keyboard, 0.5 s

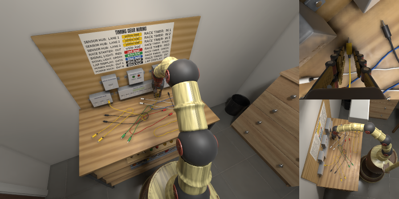R 72 753 726, 4 98 17, 97 0 -25, 22. Base. Head -22 48. Camera 777, 0 74 67, 100 0 0

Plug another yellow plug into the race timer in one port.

> f1 x22
